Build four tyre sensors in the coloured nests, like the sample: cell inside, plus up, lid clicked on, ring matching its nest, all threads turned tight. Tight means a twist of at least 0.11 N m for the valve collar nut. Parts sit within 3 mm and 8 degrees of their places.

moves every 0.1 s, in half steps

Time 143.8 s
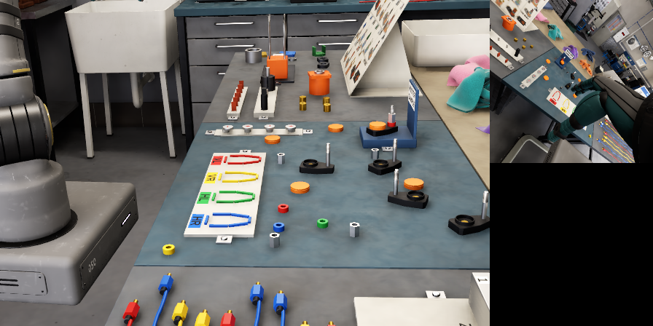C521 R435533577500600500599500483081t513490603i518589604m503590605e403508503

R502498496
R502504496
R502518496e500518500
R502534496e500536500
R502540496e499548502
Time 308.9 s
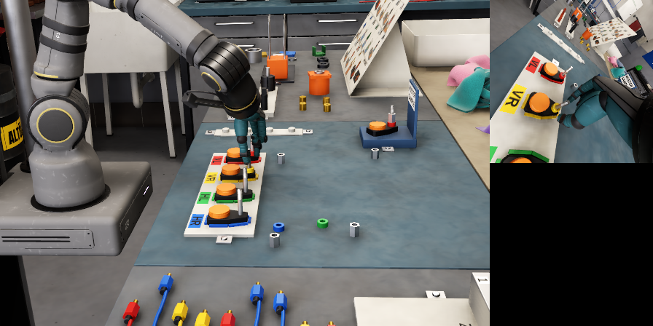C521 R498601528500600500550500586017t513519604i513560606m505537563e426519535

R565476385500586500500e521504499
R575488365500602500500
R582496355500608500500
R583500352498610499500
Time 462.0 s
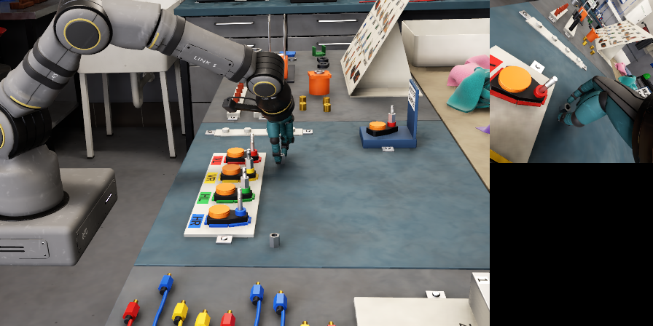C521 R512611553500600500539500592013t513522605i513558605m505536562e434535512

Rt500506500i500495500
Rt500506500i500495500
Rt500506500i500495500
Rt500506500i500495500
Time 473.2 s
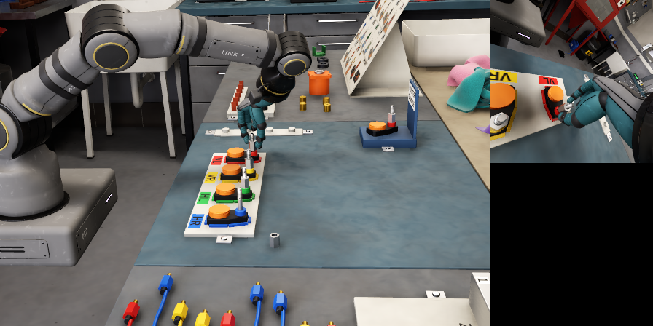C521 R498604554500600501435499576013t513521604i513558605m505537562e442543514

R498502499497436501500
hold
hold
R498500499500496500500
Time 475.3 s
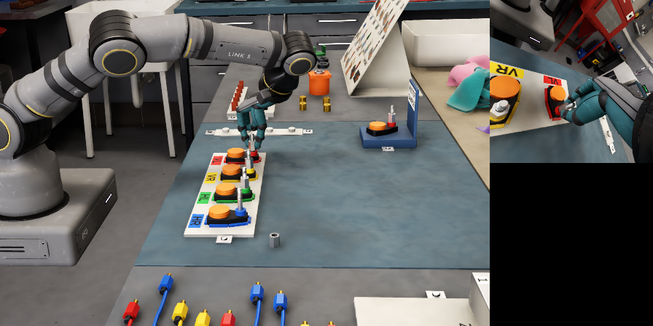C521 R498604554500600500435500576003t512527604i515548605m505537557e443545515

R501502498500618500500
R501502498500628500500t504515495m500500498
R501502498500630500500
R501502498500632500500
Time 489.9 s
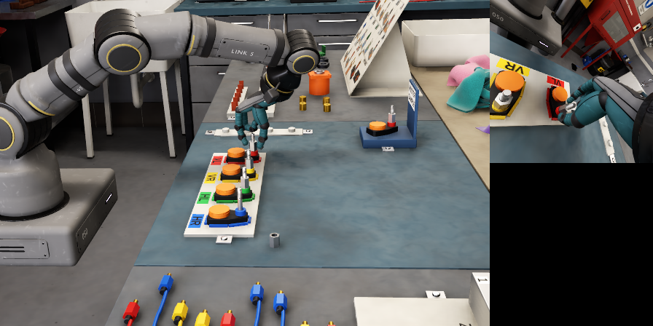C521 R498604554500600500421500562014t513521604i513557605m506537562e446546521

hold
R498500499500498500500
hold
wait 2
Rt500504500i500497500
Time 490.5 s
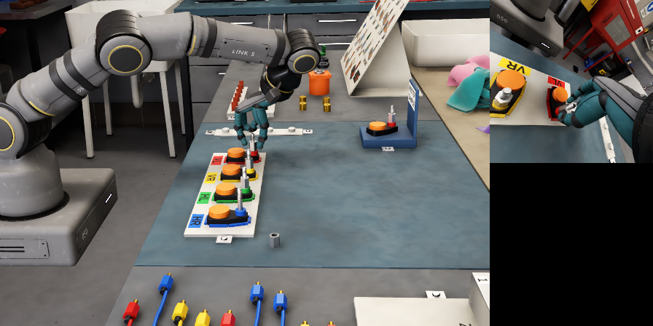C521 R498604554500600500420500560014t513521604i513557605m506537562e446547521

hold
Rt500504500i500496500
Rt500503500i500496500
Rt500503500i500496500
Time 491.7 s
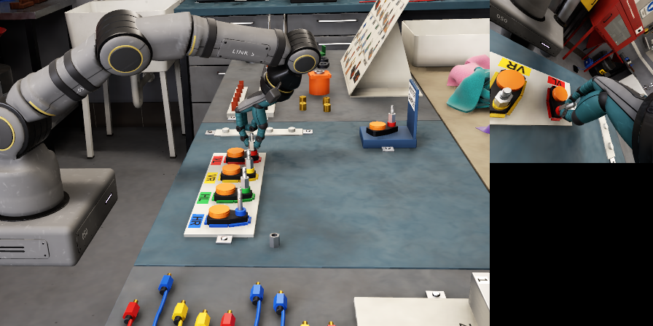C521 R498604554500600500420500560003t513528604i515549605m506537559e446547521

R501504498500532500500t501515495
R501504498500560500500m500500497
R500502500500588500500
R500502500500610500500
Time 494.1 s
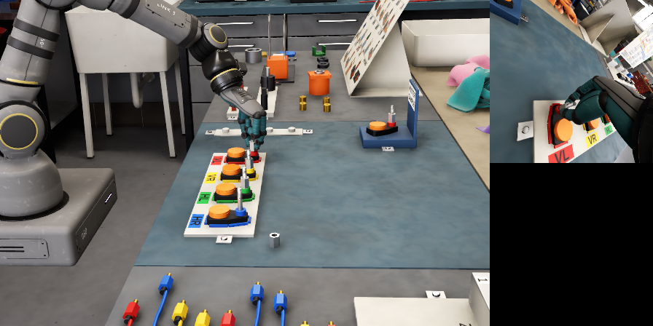C521 R498604553500600501559501419003t514529604i515550605m506538553e415522541

R500502500497628501500
R499502502496614503500
R500502500499594502500
R500502500499564502500
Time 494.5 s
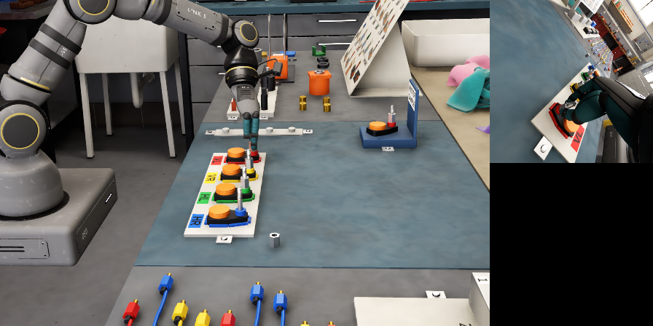C521 R498604554501600501498501400003t514529604i515550605m506538553e427531549

R500502500499536502500
hold
hold
hold
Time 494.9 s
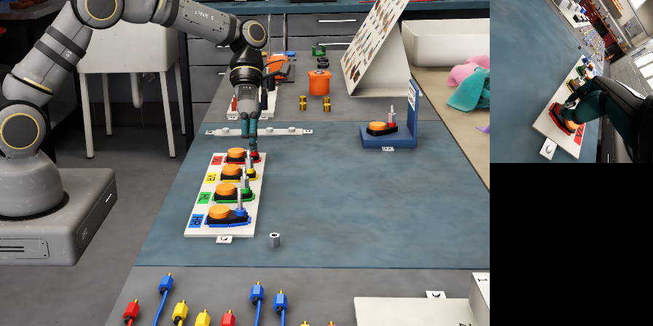C521 R498604554501600500487500401003t515529604i515550605m506538553e430533550

R501498498t503511497i500489496
Rt501504499i500496499
R501496498499498502500t500499500i501501500
R500498500499492502500i501502500
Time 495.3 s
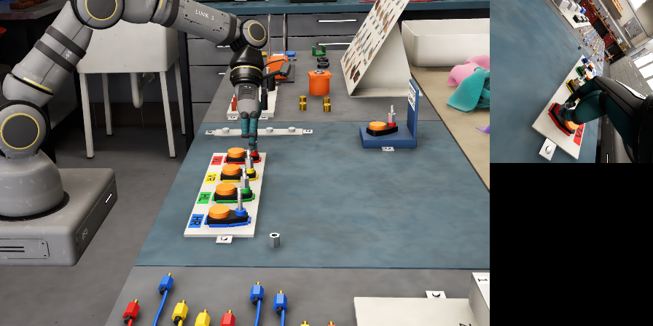C521 R498604554500600500488500401005t515527604i515551605m506538553e430533550

R500498500500474500500t500499500
R500498500500454500500t500498500i500502500
R501498498500424500500t500495500i500505500m500500501
R501498498500400500500t499495500i499505500m500499504
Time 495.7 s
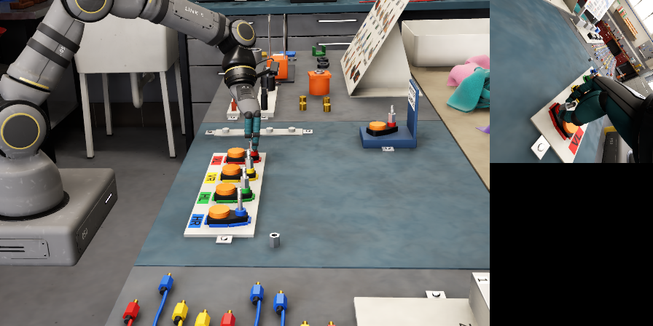C521 R498604554500600500519500402010t515524604i515555605m506538553e426530548

R501498498500382500500t498497500i498504500m500500505
R501498498500374500500m500500505
R501500498500370500500t499499500m499500505
R501500498500372500500
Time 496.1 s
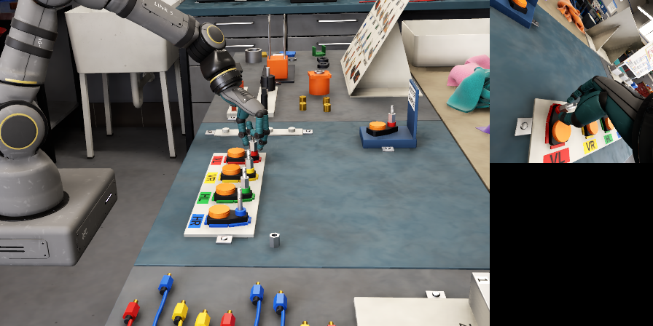C521 R498604554499600500580501440014t513521604i513558605m505537560e414521540

R500498500501380498500m500499503
R500498500501392498500
R501498498501410498500
R504498497501428498500
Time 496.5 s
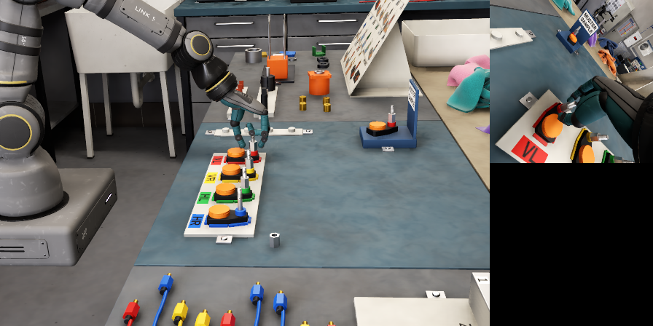C521 R498604554499600499600501499014t513521604i513558605m506536562e406519534

R504498495501440498500
R504498497500446500500
R504498497500444500500
R503498499502438501500
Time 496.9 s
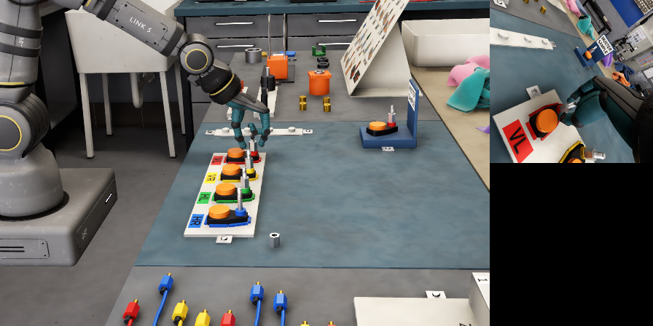C521 R498604554500600499595501531014t513521604i513558605m506536562e407519531

R502500501502424501500
R502498501503406499500
R502498501503388499500
R502496501503376499500
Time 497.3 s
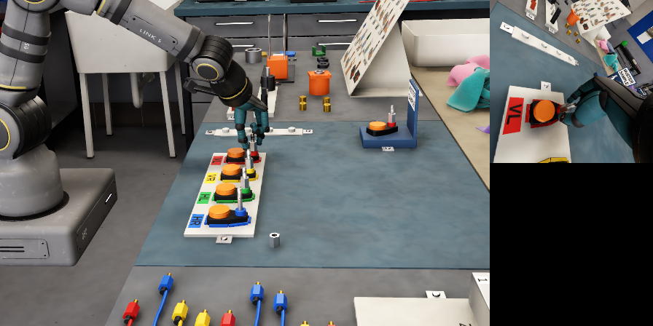C521 R498604554500600499564501577014t513521604i513558605m506536562e413521525

R502498501503370499500
R500500500502370501500
R498502499500368500500
R499502497500370500500
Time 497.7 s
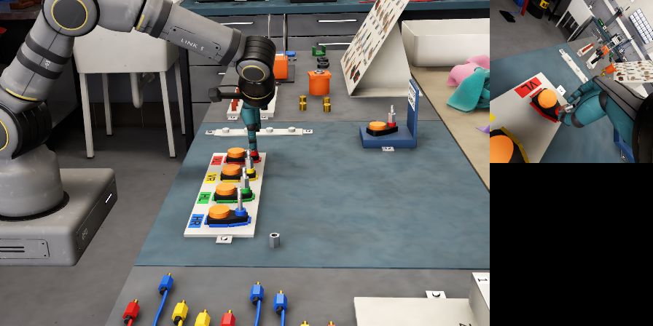C521 R498604554501600500491500600014t513521604i513558605m506536562e428529518

R499502497500372500500
R499502497499378502500
R499502497497396501500
R498500499497420501500
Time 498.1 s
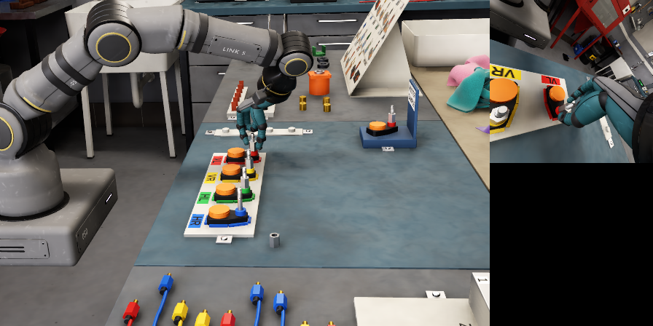C521 R498604554501600500430500572014t513521604i513558605m506536562e442542520

R498500499497452501500
hold
hold
hold
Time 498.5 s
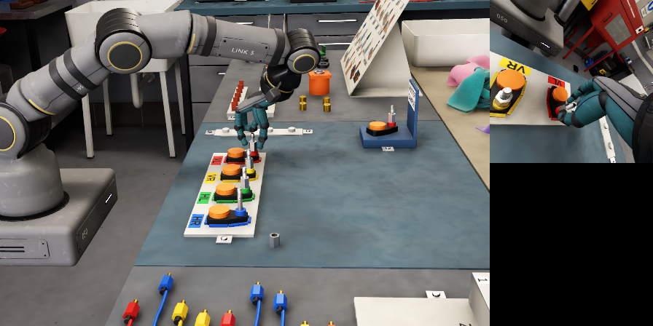C521 R498604554500600500420500560014t513521604i513558605m506536562e446546523

R499500497500500500500
hold
hold
R500498500t500505500i500496500
hold
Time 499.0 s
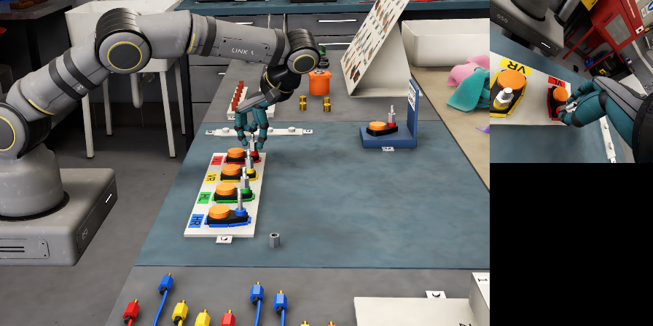C521 R498604554500600500420500560011t513523604i513556605m506536562e446546522

Ri500495500
Rt499504500i500495500
Rt499504500i500495500
Ri500495500
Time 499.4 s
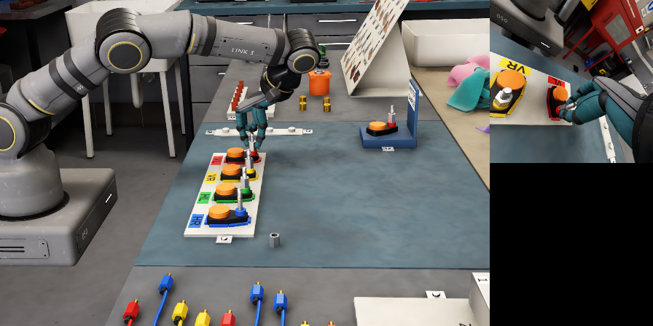C521 R498604554500600500420500560004t513527605i513551606m506536562e446546523

Rt500501500i500499500
Rt500507498i501493498m500500499
Rt501513495i502488495m500500497
Rt502516494i503484493
R501502498500512500500i503485494m500500497
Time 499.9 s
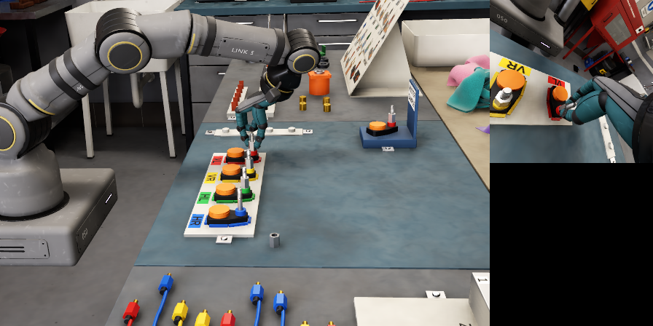C521 R498604554500600500420500560003t513528604i513549605m506537560e446546523

R501504498500532500500t501516494i503485494m500500497
R501504498500562500500
R500502500500592500500m500500497
R500502500500616500500
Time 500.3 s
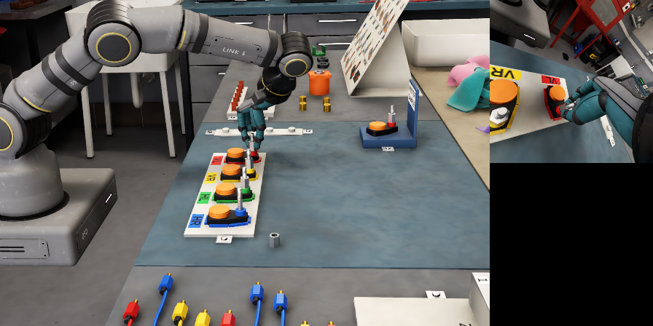C521 R498604554500600499442501581002t511528604i515549605m506537557e441541519

R500502500503630499500
R501502498503636499500t505516495m500500498
R502502496500638500500
R502502496500638500500
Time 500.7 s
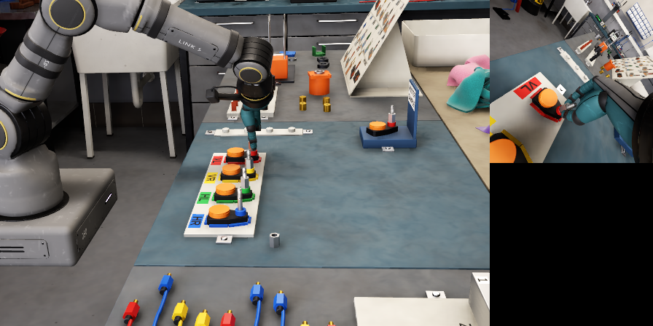C521 R498604554500600500516501599002t510528604i515548605m506537554e426527518

R502502496500636500500t506516495m500501499
R500502496501630498500
R500502496501618498500
R499502497501600498500
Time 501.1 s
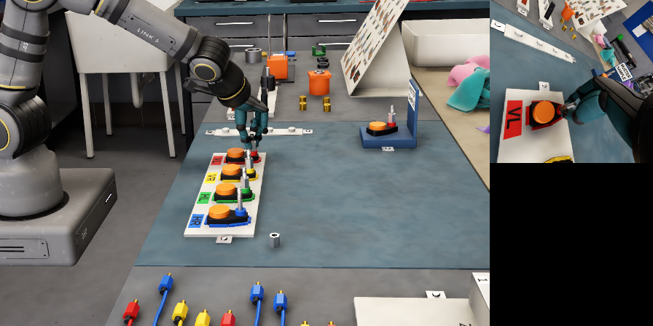C521 R498605554499600499581501559002t511528604i515549605m506538553e411520527

R500502500501580498500
R501502503500564500500t506516494
R501502503500556500500
R500502500500556500500
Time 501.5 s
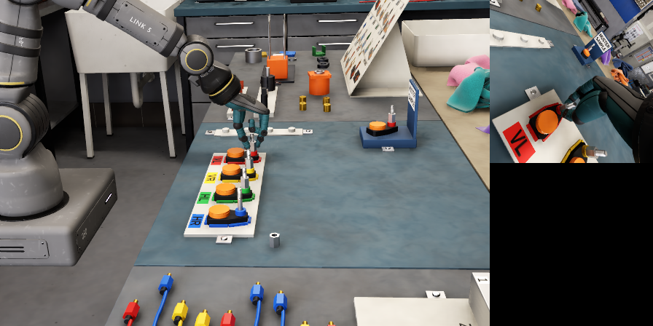C521 R498605554499600500598500519002t512529604i515549605m506538553e407519531

R500502500498562499500
R500504500497576501500
R503502499497596501500
R503502499498614499500
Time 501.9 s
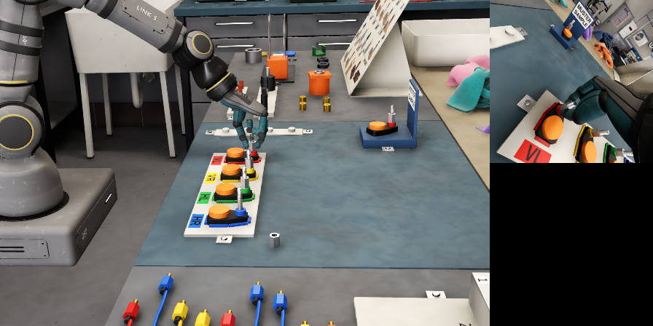C521 R498605554499600501597502476002t513529604i515550605m506538553e407519535

R503502499496628498500t506515495
R503502499496634498500
R501502498496636500500
R500502500497638501500
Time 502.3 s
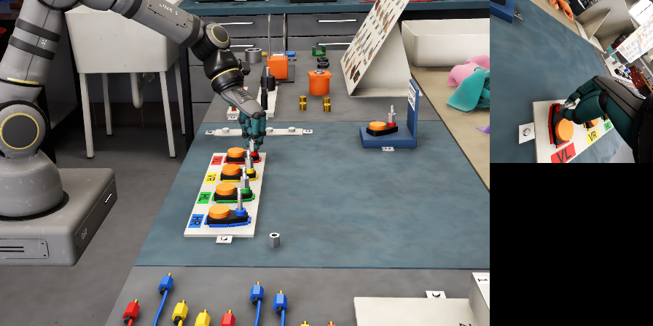C521 R498604553500600501553501415003t514528604i515549605m506538553e417524543

R499502502496638503500
R499502502496636503500
R500502500498634504500
R500502500499620502500
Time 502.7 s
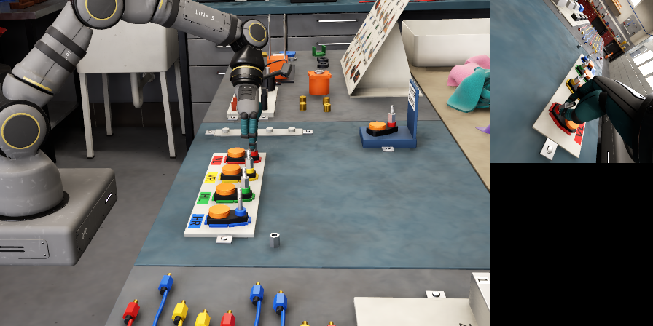C521 R498604554501600500475501403003t515528604i515549605m506538553e432535551

R500502500499598502500
R500502500499568502500
hold
hold
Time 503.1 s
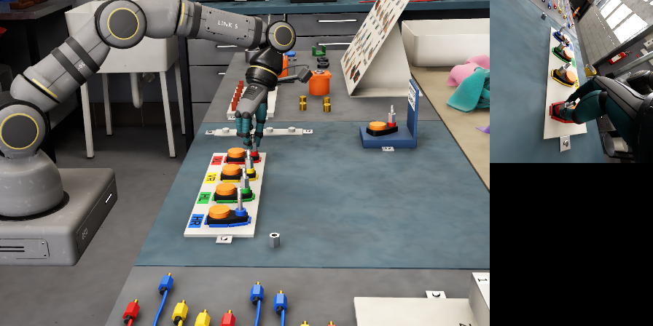C521 R498604554501600500434500425003t515528604i515549605m506538553e439544552

R499502497499504502500
hold
hold
R501500498t502512496i501489496
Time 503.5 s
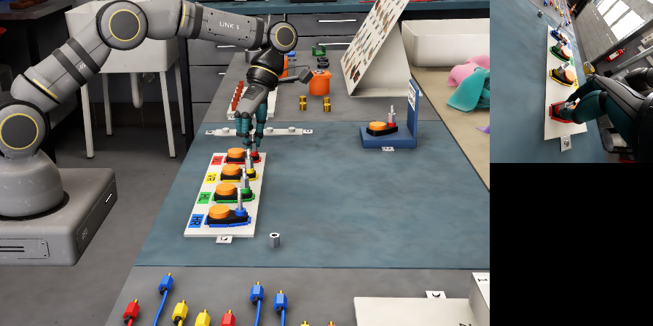C521 R498604554500600500433500426003t515528604i515549605m506538553e440544552

R501498498t501504499i500496499
R501498498502498501500t500499500i500501500
R501498498500492500500t500499500i500501500
R500498500500474500500t500498500i500501500
R500498500500452500500t500498500i500502500
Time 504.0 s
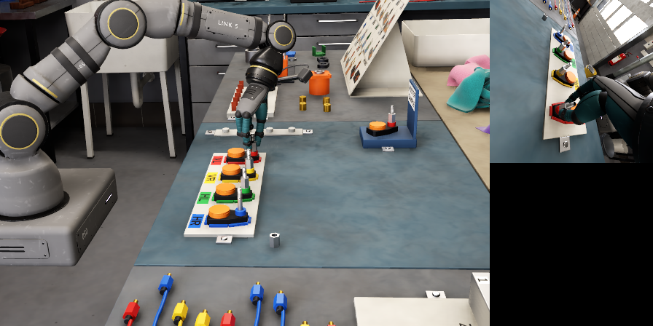C521 R498604554500600500439500421006t515526605i515552606m506538553e439543552

R499498497500420500500t500495500i500505500m500500501
R499498497500394500500t499495500i499506500m500499505
R499498497500374500500m500500505
R501498498500366500500t498499500i498502500m500500505
